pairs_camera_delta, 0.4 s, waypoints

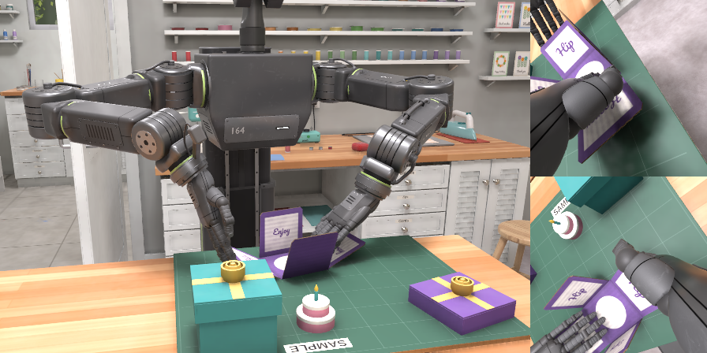R -19 67 799, 92 26 29, -19 95 -25, 35, tips 46 77 57, 22 120 82, 3 129 85, -14 122 82, -32 105 70. L 151 135 900, 14 92 36, 93 -25 28, 36, tips 46 -77 57, 22 -121 81, 4 -130 84, -15 -122 82, -32 -103 72. Base. Camera 1271, 0 -97 -25

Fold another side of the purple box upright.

R: position x=+63 y=-33 z=+10 rotation rx=+4.1 ry=-2.9 rz=+8.5 grip=+2 thumb thumb_x=+0 thumb_y=+0 thumb_z=+0 index index_x=+1 index_y=+5 index_z=-8 middle middle_x=+0 middle_y=+0 middle_z=+0 ring ring_x=+0 ring_y=+0 ring_z=+0 little little_x=+0 little_y=+0 little_z=+0 | L: position x=+0 y=+3 z=+1 rotation rx=+0.7 ry=+0.2 rz=-0.7 grip=-4 thumb thumb_x=+0 thumb_y=+0 thumb_z=+0 middle middle_x=-1 middle_y=+8 middle_z=+10 ring ring_x=+0 ring_y=+0 ring_z=+0 little little_x=+0 little_y=+0 little_z=+0 | base forward=+0 left=+0 turn_left=+0.0
